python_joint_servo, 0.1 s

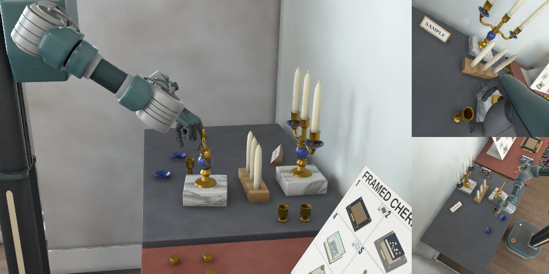R joints 55 6 -93 99 21 -108 115, 433 105 120, 0 -2 -100, 90 -43 1, 45, tips 15 17 125, 24 77 125, 7 77 125, -10 41 66, -22 39 60. Torso joints 826. Base. Camera 340 -1332 671, 9 93 -34, 99 -10 -1
arm.servo_j([0.961, 0.102, -1.629, 1.731, 0.369, -1.885, 2.002])
arm.gripper.move(0.045)
arm.move_thumb(0.015, 0.017, 0.125)
arm.move_index(0.024, 0.077, 0.125)
arm.move_middle(0.007, 0.077, 0.125)
arm.move_ring(-0.010, 0.041, 0.066)
arm.move_little(-0.022, 0.039, 0.060)
torso.move(0.826)
base.move(0.000, 0.000, 0.000)

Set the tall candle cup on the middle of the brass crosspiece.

arm.servo_j([0.932, 0.110, -1.675, 1.683, 0.343, -1.814, 2.031])
arm.gripper.move(0.046)
arm.move_thumb(0.015, 0.016, 0.125)
arm.move_middle(0.006, 0.078, 0.125)
arm.move_little(-0.021, 0.039, 0.060)
